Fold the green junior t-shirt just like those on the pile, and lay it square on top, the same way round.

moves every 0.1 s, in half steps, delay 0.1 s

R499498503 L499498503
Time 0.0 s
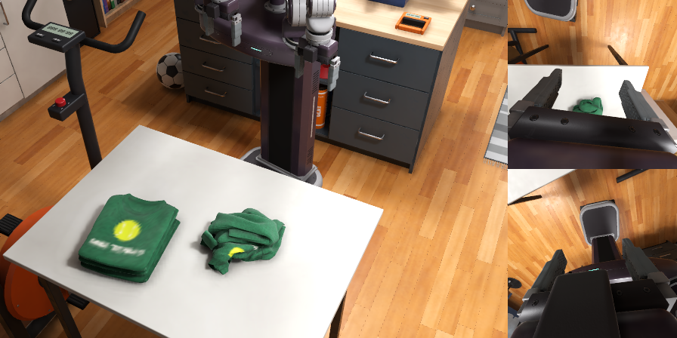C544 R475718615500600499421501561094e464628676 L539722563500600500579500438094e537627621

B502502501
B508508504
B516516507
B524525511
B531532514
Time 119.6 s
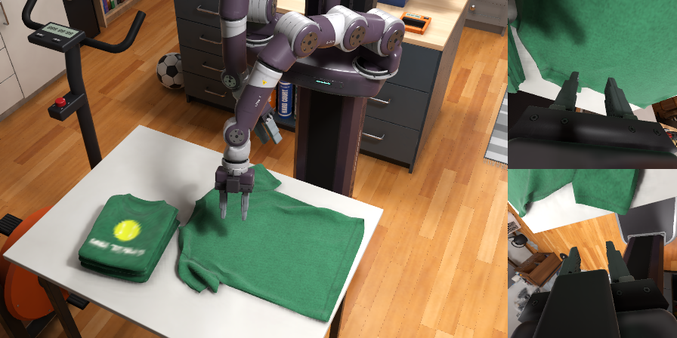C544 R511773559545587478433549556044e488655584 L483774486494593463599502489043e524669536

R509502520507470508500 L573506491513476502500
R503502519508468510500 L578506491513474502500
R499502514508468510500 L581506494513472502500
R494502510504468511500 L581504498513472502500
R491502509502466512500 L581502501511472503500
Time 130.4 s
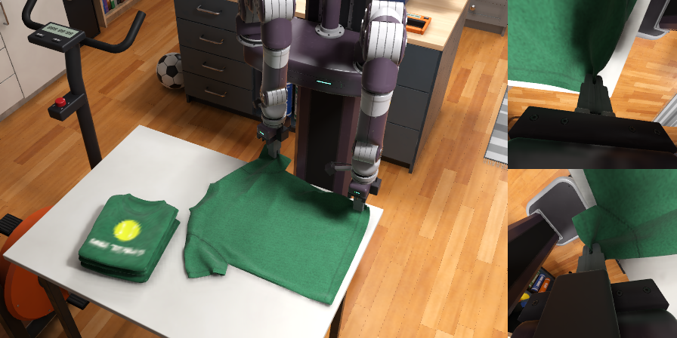C544 R512785558501600501427502431003e511658557 L568787505504600507544492590003e569661514

R488460482500490500500 L494482494
R490474485 L495488496
R492480486500494500500 L496492497
R490482487500494500500 L498492497500502500500
R489482488501494502500 L498492497
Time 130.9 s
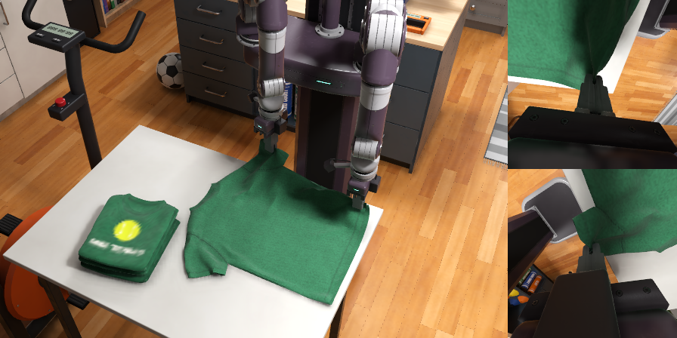C544 R510776554500600500433500426003e508649561 L567783503504600507545492589003e569658515

R486476476502490499500 L494492494
R478466457503482496500 L491490489503500501500
R471464448503478498500 L489488483504502500500
R467468441502478499500 L488490482
R466478439503478501500 L489494483503502498500
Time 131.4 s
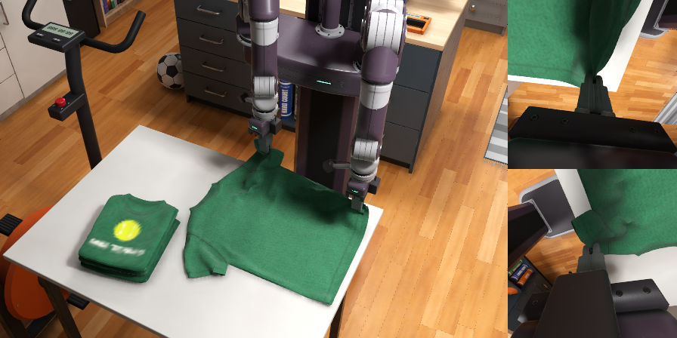C544 R505769545501600502443502418003e503645564 L566781500504600508546491588003e569657515

R465488442503478501500 L491496484
R465500442502478499500 L491500484503500498500
R467512441502480499500 L490504485503500498500
R467522441503480498500 L490508485505500497500
R467530441503480498500 L491510484
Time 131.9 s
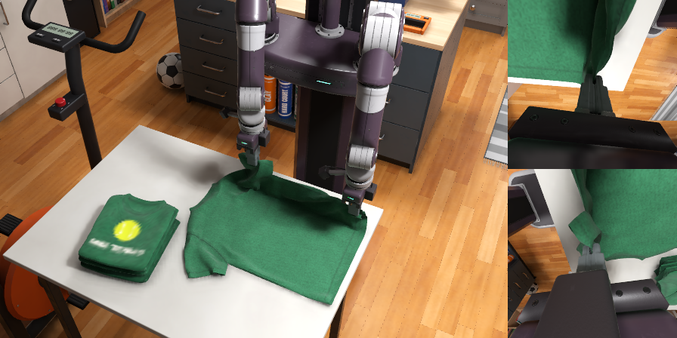C544 R496767528501600506460506409003e496650560 L563781496505599512546487588003e567660514

R468534442501480497500 L492512486503500498500
R469538449501480497500 L491512489505500497500
R471542452502482499500 L492514490505500497500
R473544451499482498500 L493516492506500499500
R476548456499484498500 L495516491508500498500
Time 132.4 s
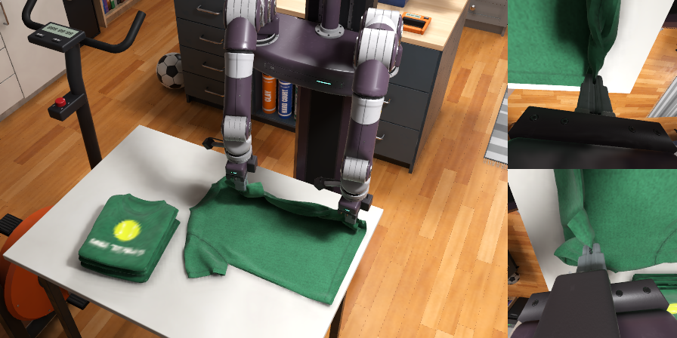C544 R488776513502599510477510403003e491666552 L561785491508598516546482587003e565666511

R482550467499484498500 L496518493507500496500
R488548479499486498500 L497520499505500497500
R495544491497488499500 L499520503503500498500
R499536498497492499500 L500516504503500498500
R502528503497494499500 L501514506
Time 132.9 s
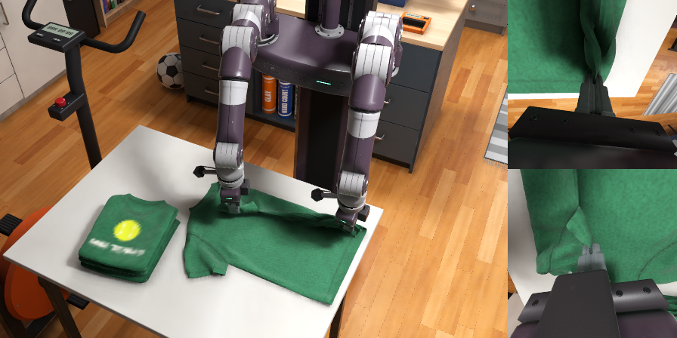C544 R484789504502599511491511401003e489683547 L560790490510597522546476586003e564674509

R500516504500496500500 L503510505502500499500
R500506504500498500500
hold
hold
R499498503500500500522 L499498503500500500522
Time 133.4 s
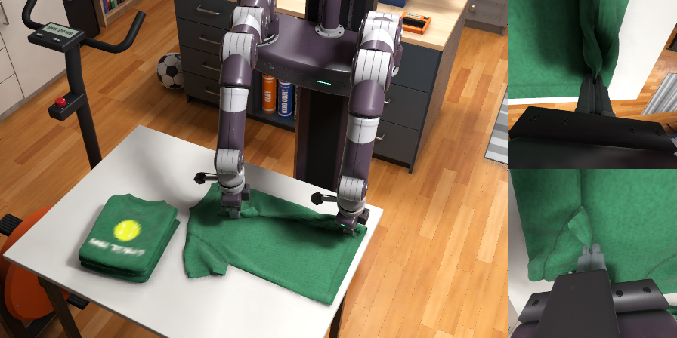C544 R484793504502599511494511401003e489687547 L560793490511597524545474585003e564676508

R498498501 L498498501
R497498499 L497498499
R494498494 L494498494
R491498489 L491498489
R490496483 L489496483
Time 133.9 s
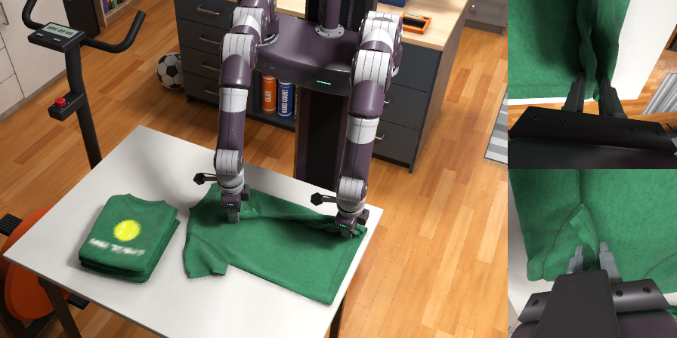C544 R483793503502599511494511401025e488688547 L560793489511596524545474585025e563677508

R487494477 L487494477
R484488475 L485490474
R486486478 L485484474
R490486487 L487468480
L490458487
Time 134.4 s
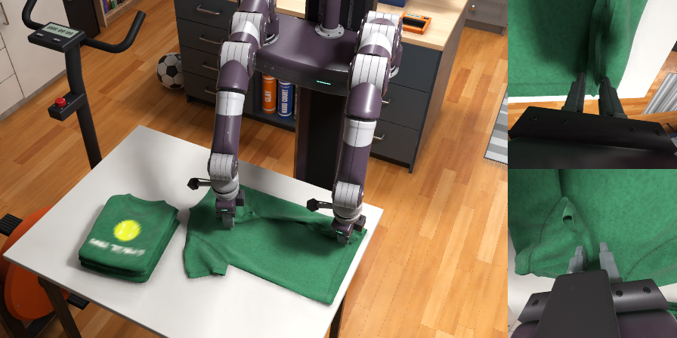C544 R480791497502599511494511401025e487694547 L556791483511596524545474585025e562679507

L494468494
L497486499
hold
L501498502
hold
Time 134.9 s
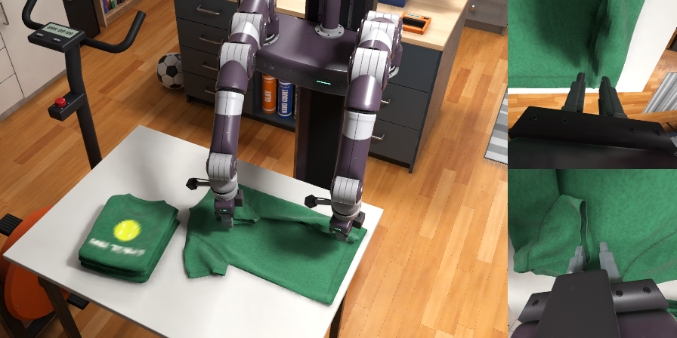C544 R480790496502599511494511401025e487694547 L555785481510597524545474585025e562675508

hold
hold
hold
R498500497492500502500 L498494501497500502500
R494500490486500503500 L499490498493500504500
R492498482477500504500 L496482493489500504500
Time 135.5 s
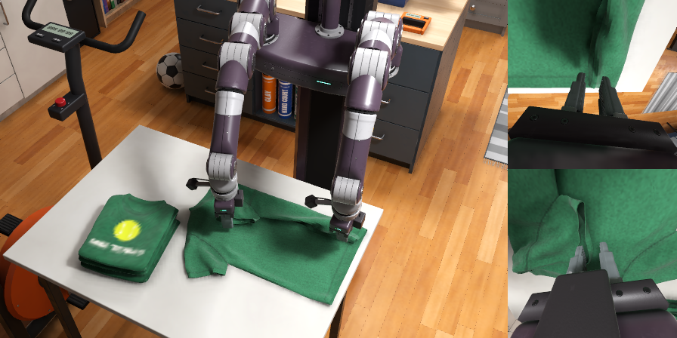C544 R480791496502600509494509401025e487693547 L555785481510597523545475585025e562675508

R489498476471502505500 L495474487487500505500
R486492471467502507500 L491460475485500506500
R484482468469500506500 L487452468483500507500
R488472475477504504500 L487454468485500506500
R491466484487508501500 L488460470490500506500
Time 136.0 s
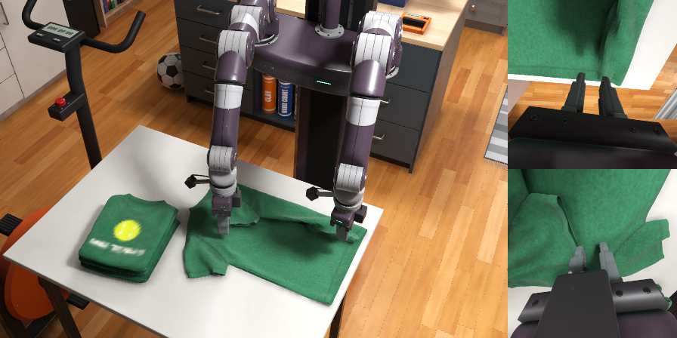C544 R477789488497599484493484402025e486685548 L553777475505599511546488588025e563666511

R494456490493512499500 L490468474491500505500
R496444493496512497500 L491472475492500502500
R498434497496512497500 L490476478492500502500
R497434499496512497500 L493482483495500503500
R498442501499510498500 L494488490497500502500
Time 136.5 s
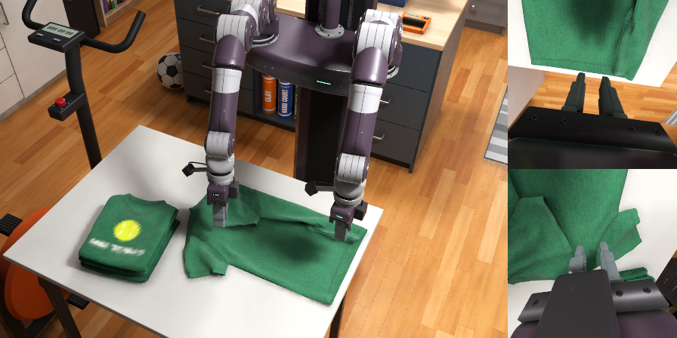C544 R475777485496597476483476404025e486674550 L551769467501600503547497588025e564662513

R498456501500506500500 L496494493497500502500
R500476500
R501490502
hold
R499498503
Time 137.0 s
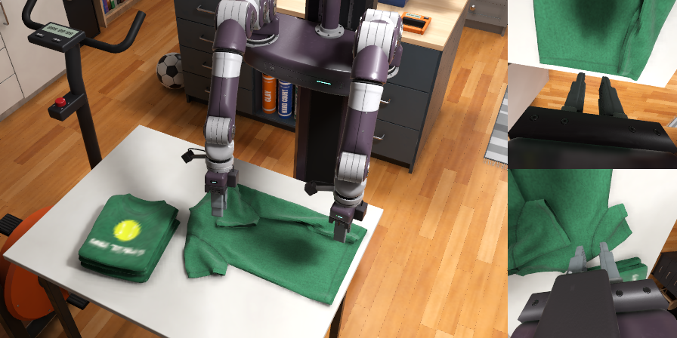C544 R475767485495597476479475405025e486668552 L550768465500600500547500588025e564662513

B501500501
B508500508
B521501522
B534502536
L498504492 B543502545
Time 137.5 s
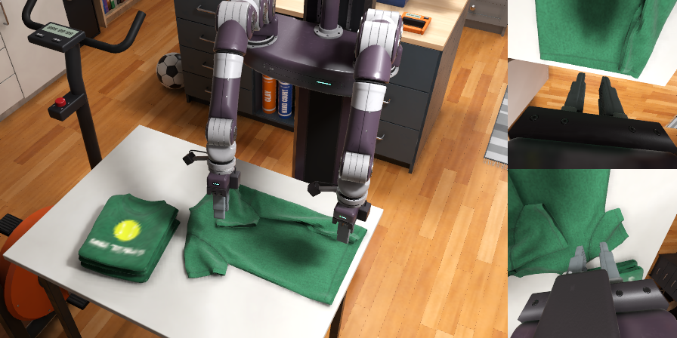C544 R478767480496597475482475405025e487668546 L553767463500600500544500590025e565662509

B546502547
B542503544
B533502536
B520501522
hold
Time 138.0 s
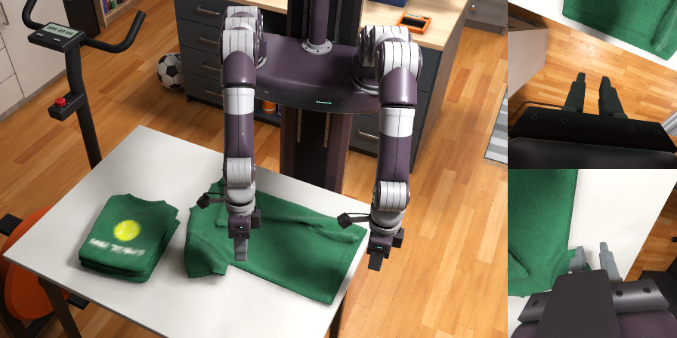C544 R492768449500597476497476403025e491667518 L568768443500600501530499595025e574661494

R499496510499502498500
hold
hold
hold
hold
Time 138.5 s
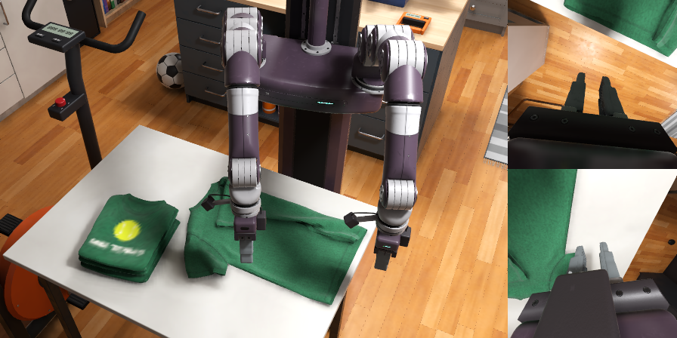C544 R494767448501597475497475403025e491668515 L570767444500600500528500596025e575661492

hold
hold
hold
hold
R483500507503498501521 L483500498498502501521
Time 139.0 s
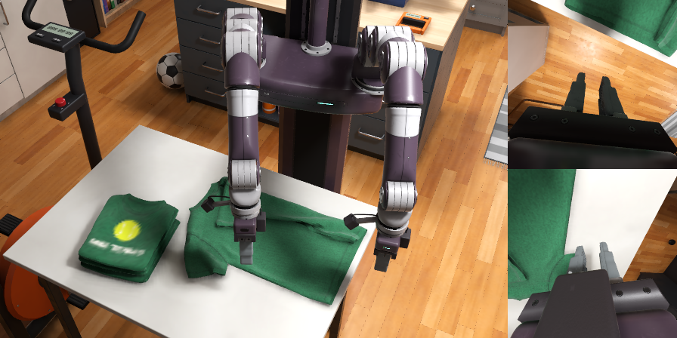C544 R494767447501597475497475403025e491668515 L570768443500600500528500596025e575661492

R466504512 L462502494497506499500
R447510520505498502500 L442508491496508500500
R437516526508496502500 L431516490494510501500
R432524526508494502500 L427524492494510501500
R437530526508494502500 L431530495494512501500
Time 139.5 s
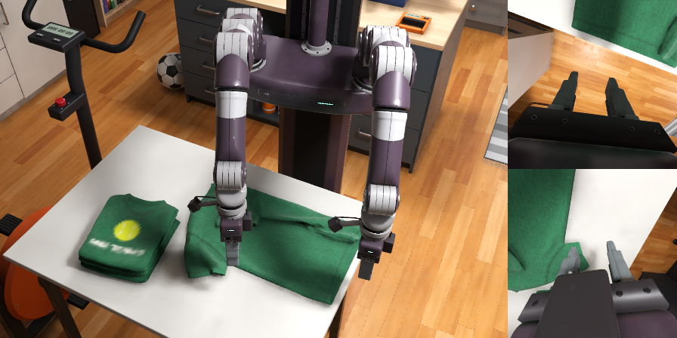C544 R484770450500598479499479402046e485668515 L560770441499600497534503594046e569665492

R441534526509496504500 L435534497494512501500
R446536523509496504500 L440536499497512502500
R453544522510494501500 L447544504498510501500
R459548521511494499500 L456548506502508499500
R470544516509496500500 L465544508504508500500
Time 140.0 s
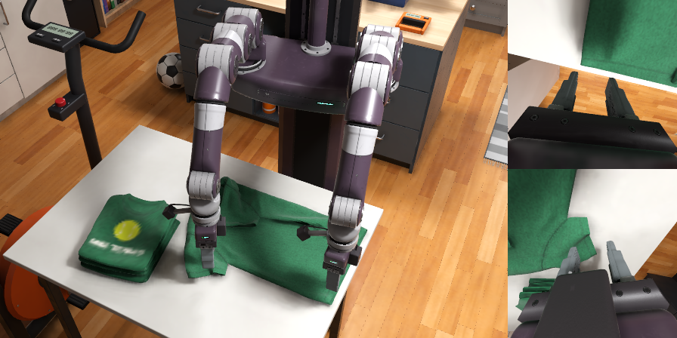C544 R468780456499599488505488401046e476676514 L543780440499600494543506590046e559674491

R481534511505496502500 L476534506503506501500
R490518508503498501500 L490518506
hold
hold
L501498502
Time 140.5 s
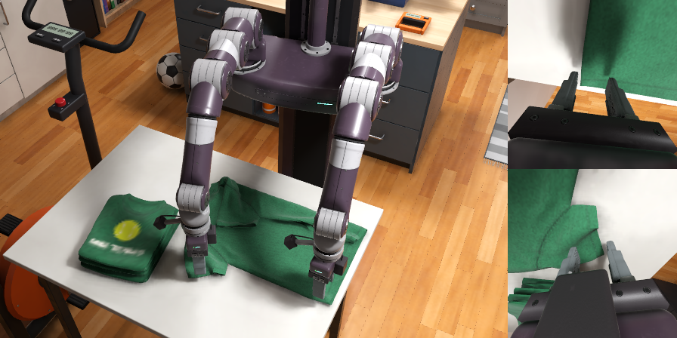C544 R463788458500600493507493400046e473684513 L537788441499600497546503588046e555682490

hold
hold
R503498501
L503498501
hold
L501498502
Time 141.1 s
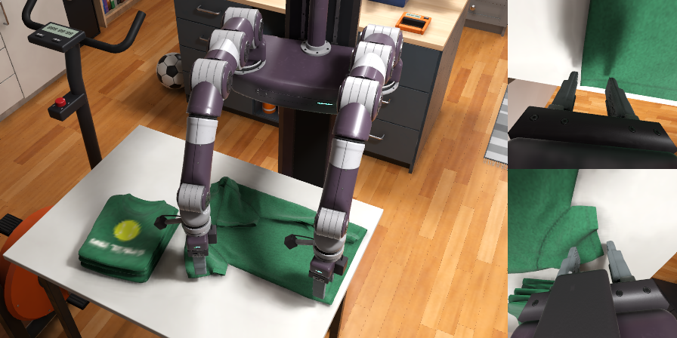C544 R463788458499600493507493400046e473684513 L537788441499600497547504588046e555682490

hold
hold
R501506502503498501500 L500506500502500499500
R501516502504496500500 L499516498
R501522497504494500500 L498522497503500498500
R499524498506492499500 L499524494
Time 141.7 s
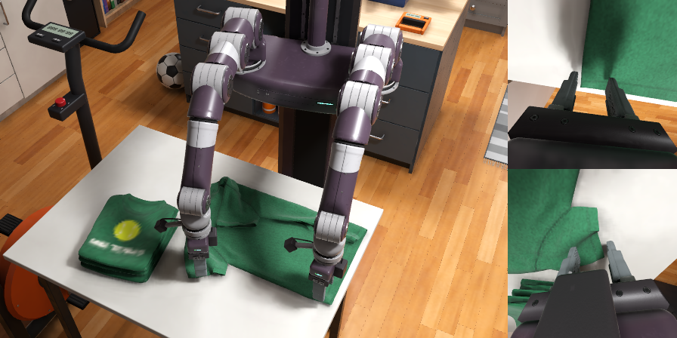C544 R463790458500600495509496401046e473687513 L537790440499600498546502589046e555685490

R500522500506492499500 L500522496502500499500
R500518500504494500500 L499518498502500499500
R501510502 L500508500
L501502502
R501498502500500500500
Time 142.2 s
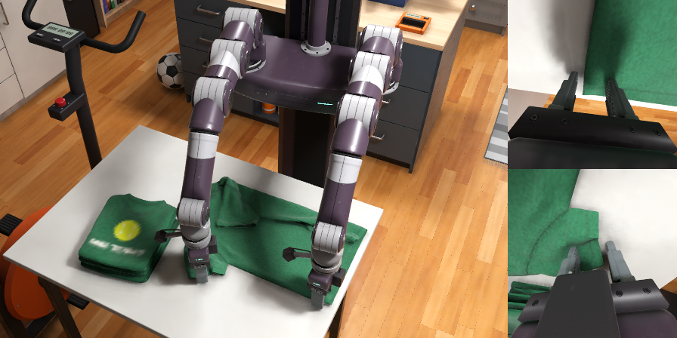C544 R463795457500600500514500401046e474696512 L537795438500600500546500589046e555693489

hold
hold
hold
R499500503 L501500502
R499502503 L501502502
R502502503 L499504503
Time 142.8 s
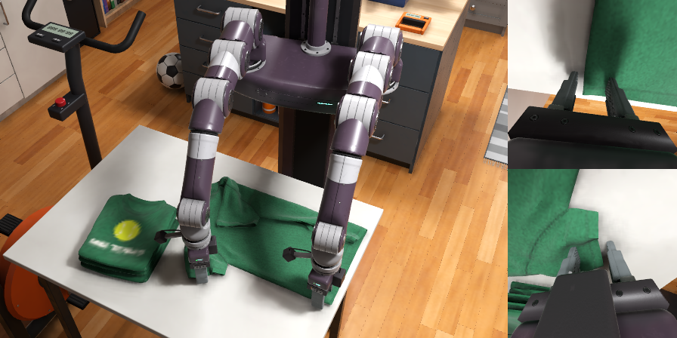C544 R463796457500600500514500401046e474696512 L537795439500600500546500589046e555693489

R502502503 L499504503
R502504503 L501504502
R499504503
L501504502
L501504502
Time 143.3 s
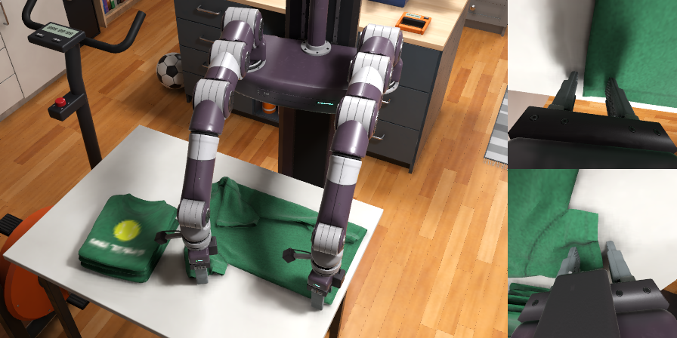C544 R463796457500600500514500401046e474698512 L537796439500600500546500589046e555695489

R501504502
hold
hold
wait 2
R502502503
hold
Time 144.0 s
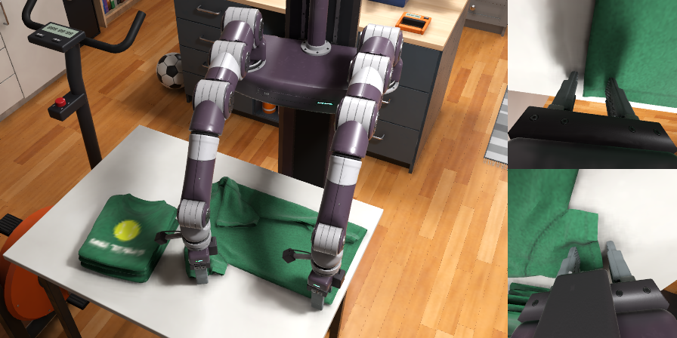C544 R463796457500600500514500401046e474698512 L537796439501600500546500589046e555695489

R501502502
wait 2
R499502503500500500460 L501502502500500500460
R499502503500500500460 L501502502500500500460
R501502502498500501460 L501502502498500501468
R501502502498500501493
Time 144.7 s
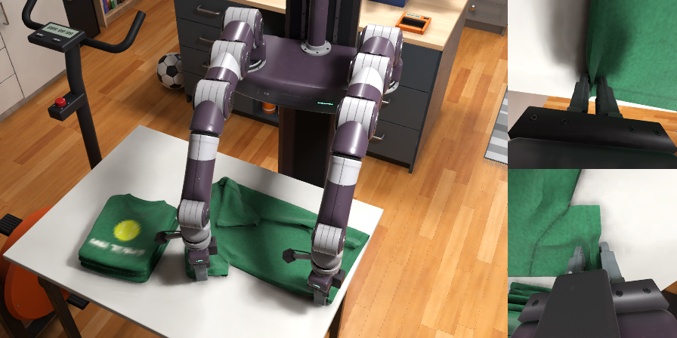C544 R463796457500600501514501401013e474698512 L537796439501600501546499589004e555695489

hold
hold
hold
R501504502 L501504502
hold
hold
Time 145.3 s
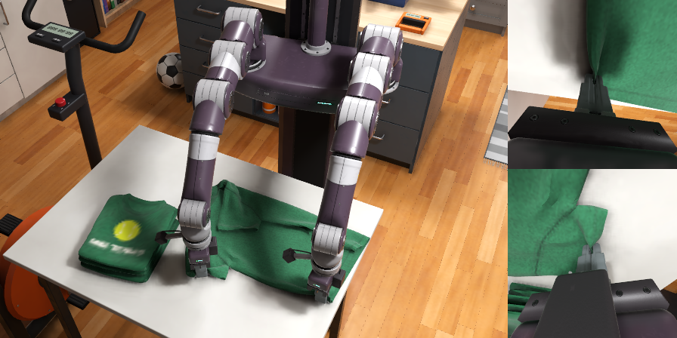C544 R463796457499600500514500401004e474698512 L537796438500600500546500589003e555695489

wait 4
R502502503
L499502503
hold
R499504503
L502504503
